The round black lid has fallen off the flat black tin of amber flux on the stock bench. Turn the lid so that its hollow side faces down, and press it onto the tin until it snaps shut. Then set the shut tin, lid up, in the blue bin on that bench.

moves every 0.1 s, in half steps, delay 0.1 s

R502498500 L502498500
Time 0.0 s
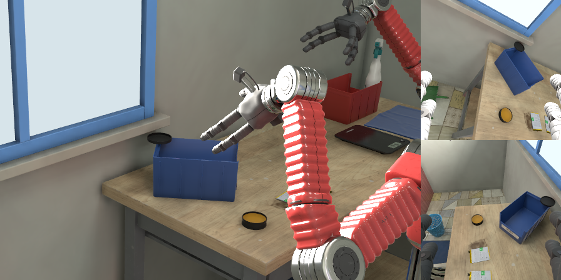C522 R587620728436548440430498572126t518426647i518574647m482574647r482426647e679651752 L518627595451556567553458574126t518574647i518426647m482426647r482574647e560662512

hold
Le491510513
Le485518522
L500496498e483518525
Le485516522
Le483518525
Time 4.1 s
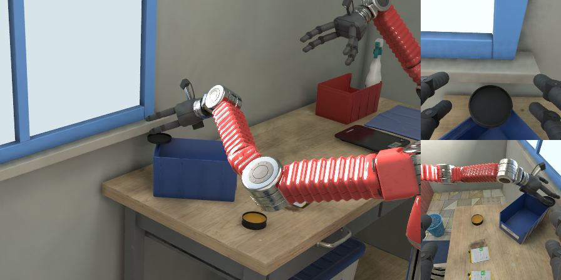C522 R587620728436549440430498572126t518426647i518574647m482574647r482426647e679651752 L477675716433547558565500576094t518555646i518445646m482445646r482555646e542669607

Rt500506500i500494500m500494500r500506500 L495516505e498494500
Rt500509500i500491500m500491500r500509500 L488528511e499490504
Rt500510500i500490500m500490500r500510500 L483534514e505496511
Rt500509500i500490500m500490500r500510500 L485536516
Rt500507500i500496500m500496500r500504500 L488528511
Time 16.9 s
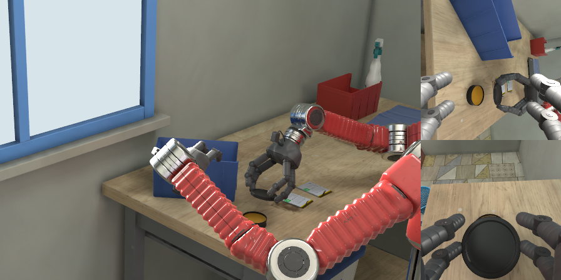C522 R545700663453571448426499567056t518464647i518536647m482541647r482459647e646684722 L503676631526550582544418536086t518551647i518449647m482449646r482552647e549680538

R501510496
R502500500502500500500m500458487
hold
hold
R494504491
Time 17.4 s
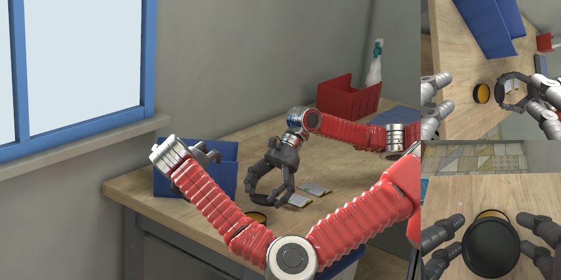C522 R545703662456574449424500566056t518464647i518536647m482541647r482459647e644683721 L503676630525553581548420537086t518551647i518449647m482449646r482552647e548678538

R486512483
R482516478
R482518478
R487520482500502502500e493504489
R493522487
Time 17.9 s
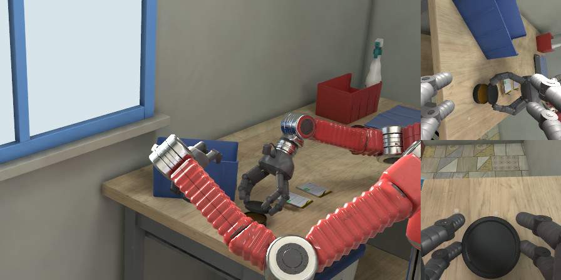C522 R541707658456574449424500566056t518464647i518536647m482541647r482459647e641684717 L503676630525553581548420537086t518551647i518449647m482449646r482552647e548678538

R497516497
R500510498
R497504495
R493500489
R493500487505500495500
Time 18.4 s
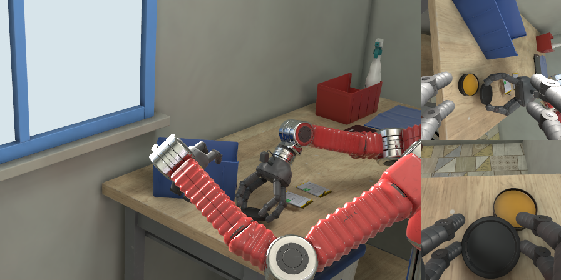C522 R540711657455574450425499566056t518464647i518536647m482541647r482459647e641685715 L503676630525553581548420537086t518551647i518449647m482449646r482552647e548678538

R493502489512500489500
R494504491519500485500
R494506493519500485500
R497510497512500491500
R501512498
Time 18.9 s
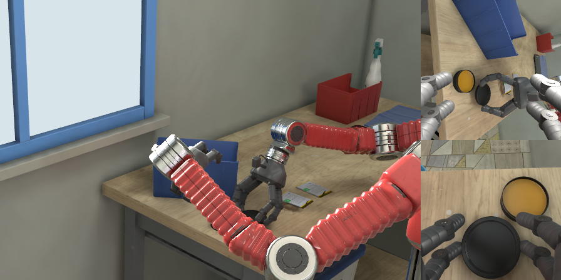C522 R538713655463584459425499566056t518464647i518536647m482541647r482459647e634680711 L503676630525553581548420537086t518551647i518449647m482449646r482552647e548678538

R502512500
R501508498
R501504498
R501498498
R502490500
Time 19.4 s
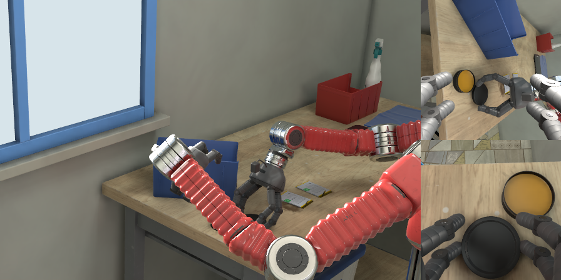C522 R538716654464584460425499566056t518464647i518536647m482541647r482459647e633680710 L503676630525553581548420537086t518551647i518449647m482449646r482552647e548678538

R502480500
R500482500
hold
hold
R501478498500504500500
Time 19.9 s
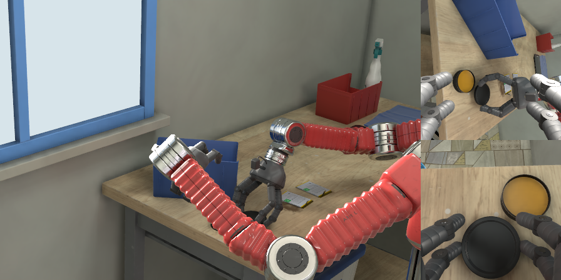C522 R538714655464584460425499566056t518464647i518536647m482541647r482459647e633679710 L503676630525553581548420537086t518551647i518449647m482449646r482552647e548678538

R500460498499510502500
R492456500495520505500
R482466500492528508500
R473476500492534510500
R469484499492534510500
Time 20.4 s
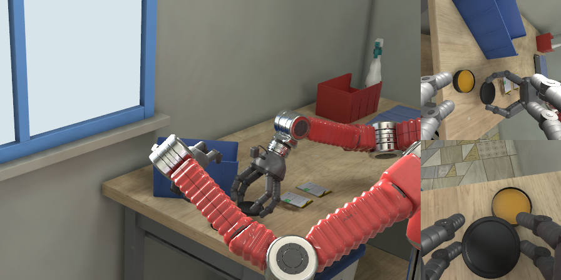C522 R535706655454581463437499577056t518464647i518536647m482541647r482459647e633679711 L503676630525553581548420537086t518551647i518449647m482449646r482552647e548678538

R467488500492534510500e500508490
R471492501494530510500e498506490
R480494501496524507500
R487494499497516505500
R494494499
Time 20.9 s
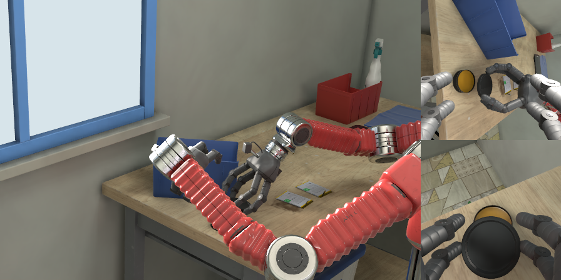C522 R527704655440575473459500591056t518464647i518536647m482541647r482459647e633680709 L503676630525553581548420537086t518551647i518449647m482449646r482552647e548678538

R500496498500502502500
hold
R502498500
hold
hold
R491504496
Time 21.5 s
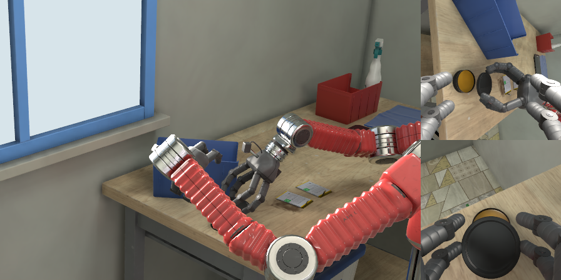C522 R526704655438574474461500592056t518464647i518536647m482541647r482459647e633681708 L503676630525553581548420537086t518551647i518449647m482449646r482552647e548678538

R481510490
R474514486500500502500
R472516488
R479520491499500502500
R488520495
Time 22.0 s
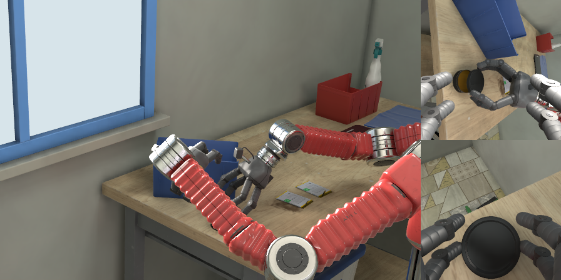C522 R520707653438574474461499592056t518464647i518536647m482541647r482459647e630681704 L503676630525553581548420537086t518551647i518449647m482449646r482552647e548678538

R497516497
R500510498
R495504495
R490500494502500500500
R490500494504500493500
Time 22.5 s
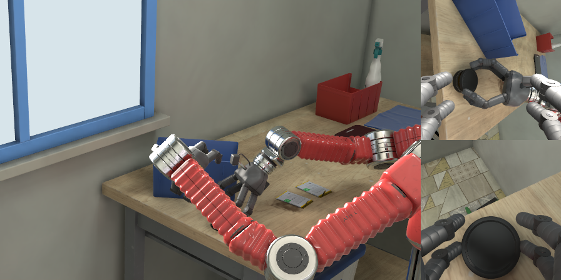C522 R518711652437573474461500592056t518464647i518536647m482541647r482459647e629682701 L503676630525553581548420537086t518551647i518449647m482449646r482552647e548678538

R490502494506500484500
R490504494509500479500
R493508496509500479500
R497510497507500486500
R500510500
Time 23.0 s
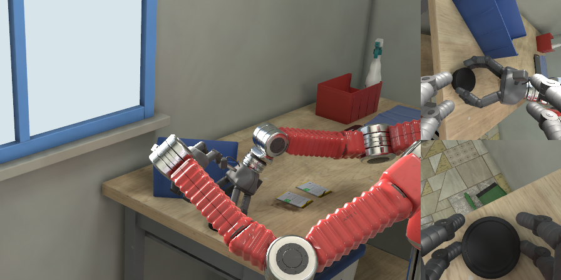C522 R516713651449583479461500592056t518464647i518536647m482541647r482459647e623675694 L503676630525553581548420537086t518551647i518449647m482449646r482552647e548678538

R502514500
R502518500
hold
hold
R500492500r500533489
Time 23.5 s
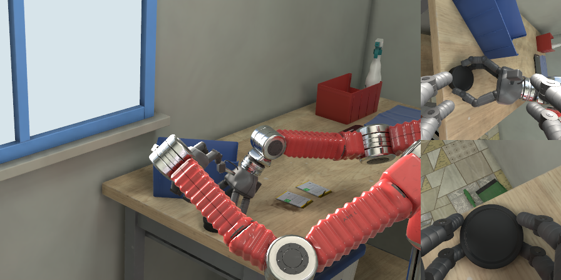C522 R516716651450584479461500592059t519462647i518537647m482534646r482468645e622675693 L503676630525553581548420537086t518551647i518449647m482449646r482552647e548678538

R500484500t500502500i500499500m500465489r500533490
R500484500m500466489r500532490
Rt499503499m500475491r500523492
Rt499501500m500512505r500488505
Rm500525508r500475508
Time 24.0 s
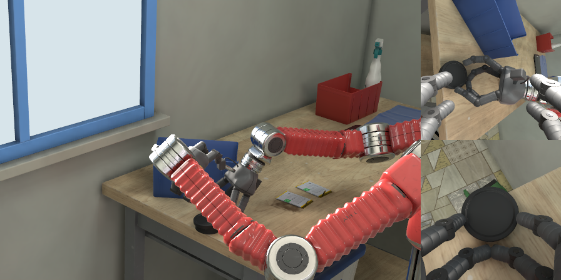C522 R516714651450584479461499592055t518465646i518536647m482506638r482494639e622674693 L503676630525553581548420537086t518551647i518449647m482449646r482552647e548678538

Rt500499500m500527507r500473507
Rm500519504r500481503
Rm500510501
R509494502t500499500i500501500r500495500 L500498500498502500500t500502500i500498500m500498500r500502500
R520486507t500496500i500504500m500506500r500494500e511502526 L501500504497506505500
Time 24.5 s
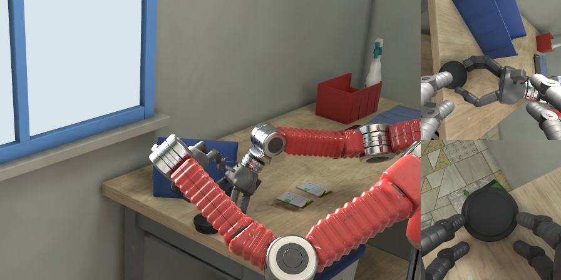C522 R516714651450584479461499592056t518464646i518536647m482535646r482465646e622674693 L503676630526553581548420537087t518551647i518449647m482449646r482552647e548678538

R536476514500502500500t500492500i500507500m500509500r500491500e521506542 L504502507494512510500
R554462518499502502500t500490500i500510500m500511500r500489500e530512554 L507506511489518513500
R566450519499506504500t500489500i500511500m500511500r500489500e538516561 L505508513485522516500
R575440519498508507500t500489500i500512500m500511500r500489500e542516562 L506508517484524518500
R577434518498512509500t500489500i500512500m500512500r500489500e543514559 L506508517484526518500
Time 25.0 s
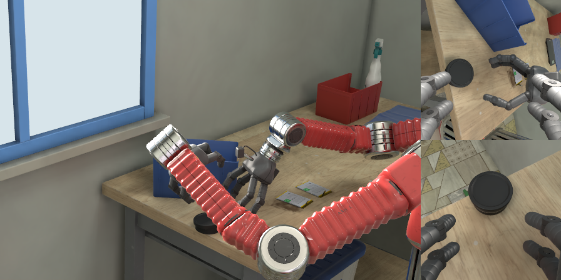C522 R529705656447583481464499593080t518451647i518548647m482548647r482452646e628676704 L504678632531563571561430536090t518553647i518447647m482447646r482553647e545676543

R577434520497512511500r500491500e542510555 L506510515484526518500
R577436528497514511500r500495500 L506510517484526520500
R576440543497514511500 L507510519484526520500e480476530
R573446554497514511500 L507510519482528521500e481468525
R569454561497514511500 L508510515482526521500e482466521
